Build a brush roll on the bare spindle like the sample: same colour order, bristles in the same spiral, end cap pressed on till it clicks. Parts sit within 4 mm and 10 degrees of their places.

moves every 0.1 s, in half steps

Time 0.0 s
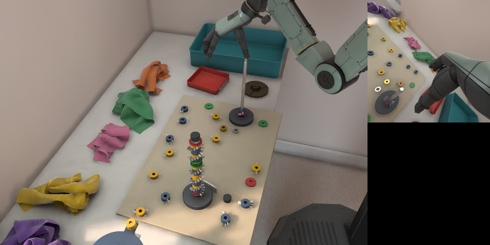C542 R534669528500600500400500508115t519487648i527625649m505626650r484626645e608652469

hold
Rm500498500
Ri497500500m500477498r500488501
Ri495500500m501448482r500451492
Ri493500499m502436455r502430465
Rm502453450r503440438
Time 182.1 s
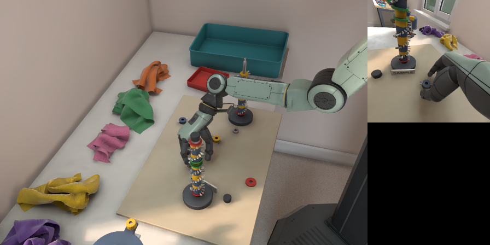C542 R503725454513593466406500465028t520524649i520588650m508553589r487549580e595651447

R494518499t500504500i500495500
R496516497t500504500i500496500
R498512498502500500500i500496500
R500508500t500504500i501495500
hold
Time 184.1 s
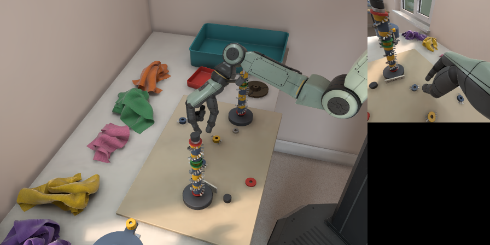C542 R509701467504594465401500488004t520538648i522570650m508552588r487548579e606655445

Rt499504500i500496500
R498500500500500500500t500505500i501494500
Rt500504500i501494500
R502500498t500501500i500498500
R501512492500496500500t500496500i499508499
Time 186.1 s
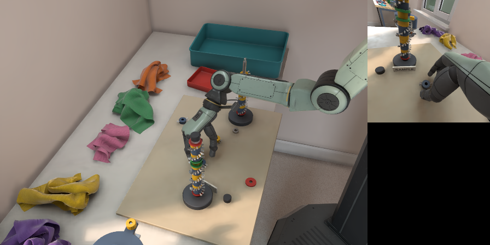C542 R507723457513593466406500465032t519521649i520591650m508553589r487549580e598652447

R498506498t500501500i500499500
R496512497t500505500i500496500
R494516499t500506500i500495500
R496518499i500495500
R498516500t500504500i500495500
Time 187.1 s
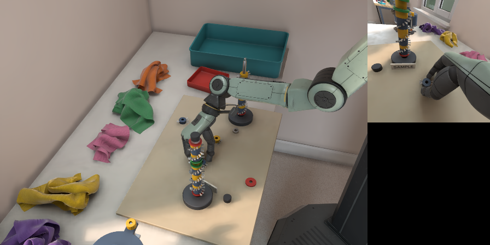C542 R506728456513593467406500465018t520529649i521579650m508553589r487549580e596650448

Rt499506500i500495500
Rt499507499i500495500
Rt499508499i500495500
R498500498t499505499i500499500
R498488498t500510498i501494498m500500499r500500499
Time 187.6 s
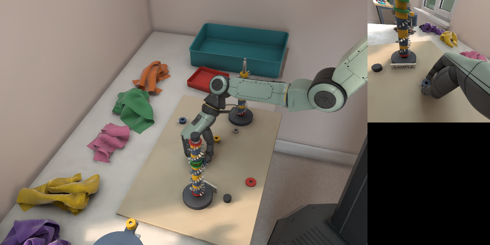C542 R506728456513593467406500465013t519531649i521575651m508553589r487549580e596651448

R502470500t501514496i502488496m500500496r500500496
R507446511500506500500t501510498i501490497
R513428524500512500500t501507498i501492498m500500496r500500496
R521420537500516500500t501508498m500500496r500500497
R526416550500520500500t502510498i502490497m500500496r500500497
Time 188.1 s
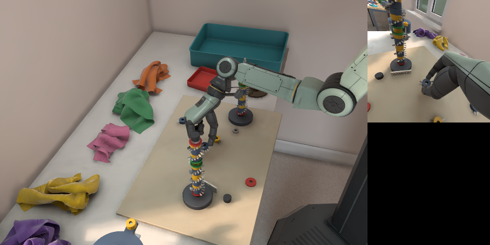C542 R509712461509594466404500473012t519533649i521575650m508553584r487549574e602653446

R531416554500520500500t502512498i502489497m500500496r500501497
R533418559500520500500t502513497i502487496m500500496r500501497
R535420559498520498500t502515496i502486495r500501497
R537420559498520498500t502516496i502484495m500500497r500501497
R539420559500522500500m500501497r500501497
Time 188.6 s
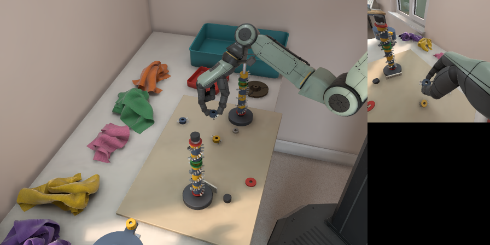C542 R518687479501594465400499495012t520533649i521574650m509553578r487550569e609655448

R541420560500522500500i502485495r500501498
R543422560500522498500r500501499
R543424560500524498500
R545424560500524498500
R549426559500526498500
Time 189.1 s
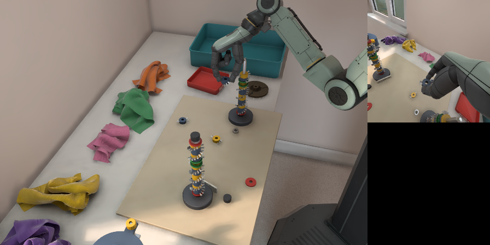C542 R530666495493594466402499518012t520533649i521574650m509554576r487551568e611654453

R555430560500528498500
R561436560500528498500
R564456563498528500500
R564478567498526500500
R556498564498520500500
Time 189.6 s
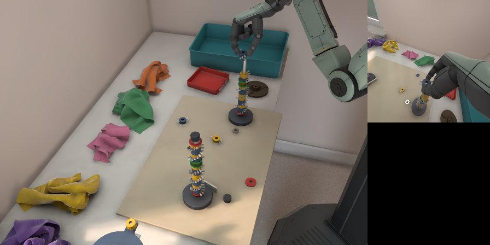C542 R546654512484594469409499542012t520533649i521574650m509554576r487551568e615653459

R545512556498514500500
R531514540t502514497i502487497
R519508525500504498500t502515496i502486496
R511504511t502514497i502487496
R503502504t501509498i501491497m500500499r500501499
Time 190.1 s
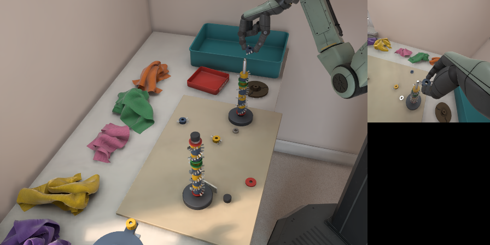C542 R552656520483593468412500547012t520533649i521575650m509554576r487551568e618652462

Rt501507499i501493498
Rm500500501r500500501
hold
Rt501508498
hold
hold
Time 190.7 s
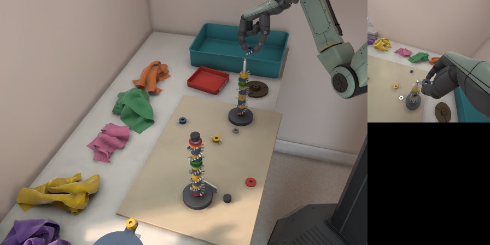C542 R552656521483593469412500547013t520533649i521575650m509554577r487552568e618652462

R493500491
R486500482500502500500
R483500476
R483502476502502502500
R486506482
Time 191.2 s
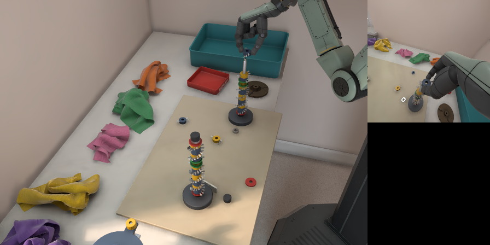C542 R549657516482594469413499548013t520533649i521575650m509554577r487552568e618653459

R491506489
R497506496
R498510498500502500500
R500512498
R500514498
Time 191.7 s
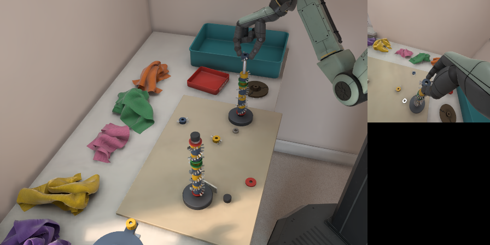C542 R547659514482594470413499549013t520533649i521575650m509554577r487552568e618654456

R500516500
R500518500
R500530500
R500542500
R500546500
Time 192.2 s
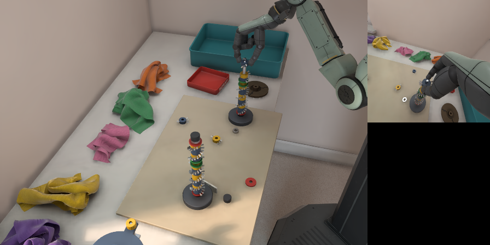C542 R547667514482593469413499549013t520533649i521575650m509554577r487552568e620656453

R500544500
R500532500
R500518500
R500508500
hold
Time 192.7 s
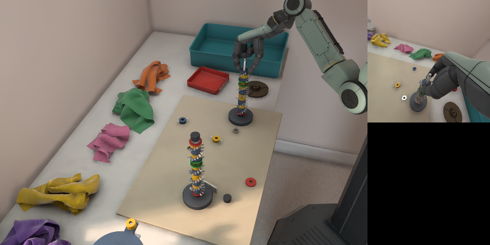C542 R547674514482593470413499549013t520533649i521575650m509554577r487552568e621657450

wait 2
R500500500t500504499i500496499
Rt500501500i500499500
Rt500499500i500501500
hold
Rt500499500i500501500
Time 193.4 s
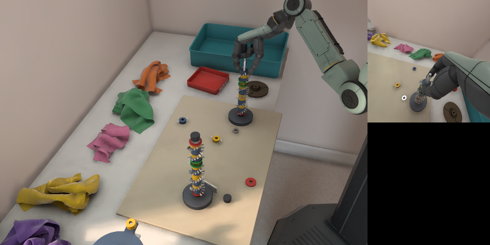C542 R547674514482594470413499549015t520531649i521577650m509554577r487552568e621657450

R502498502t500499500i500501500
R507490511t500495500i499506500
R513482524t500493500i499509500m500500502r500498505
R515480540t500491500i499512500m500497506r500499506
R509482554500502500500t500493500i500510500m499500507r500499506
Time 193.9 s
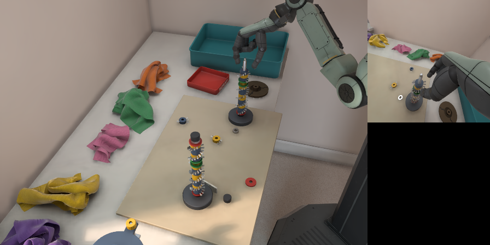C542 R550671520482594470413499550026t520524649i520586650m509553579r487550572e620655455

R486488559502506498500t500496500i500506500m499500507r500499506
R461496555503512496500m500500507r500498505
R433506536503518496500
R416514513504524499500m500500503
R409528490504530501500r500500501
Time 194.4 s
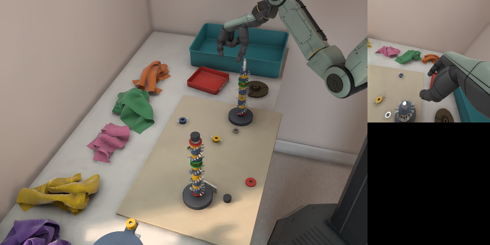C542 R534672531479594474422500563033t520520649i520592650m508552589r487548579e613651462

R411538472502534500500
R417550459500532502500
R423558454499530504500
R430566452499530506500
R434572453497528506500
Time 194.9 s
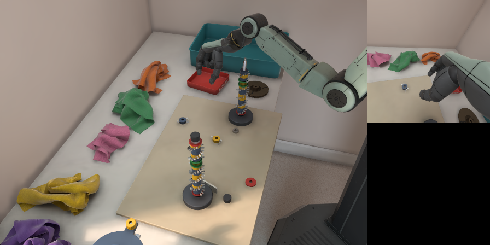C542 R512687521471593480443500582033t520520649i520592650m508553589r487548580e609654451

R437576454497526506500
R441580456497524508500
R447584461499522510500
R450586465499522510500
R457586474497522508500
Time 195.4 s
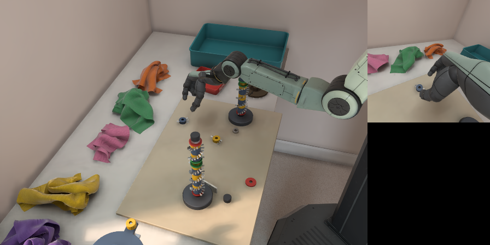C542 R497710511461591484463500593033t520520649i520592650m508553589r487548580e606655445

R466580483497520508500
R479564491499516508500
R490548497499512506500
R496526501
hold
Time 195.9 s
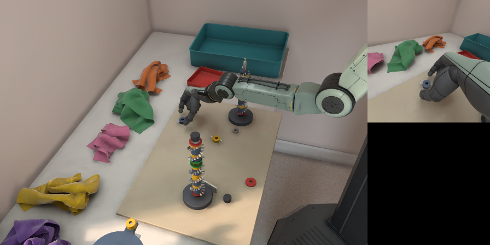C542 R492722510455588487473500596033t520520649i520592650m508553589r487548580e601653445

hold
R500502498
hold
hold
hold
R500506502t500505500i500496500
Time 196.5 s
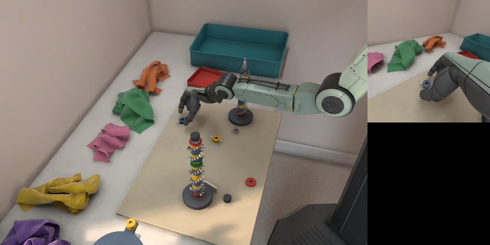C542 R492723510455588487473500596033t520520649i520592650m508553589r487548580e601653445

R497514506t500506500i500494500
R497518508i500494500
R497518506t500505500i500494500
R497516504t499505500i500493500
R500512500t499505500i500493500
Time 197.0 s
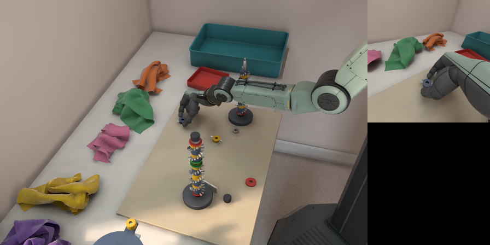C542 R491727511455588487473500596021t520528649i520583650m508553589r487548580e598652447

R502506500t500505500i501493500
R502504500t500506500i501493500
Rt500507499i501493499
Rt499508499i500493500
R500504500502502500500t499506498i500496499
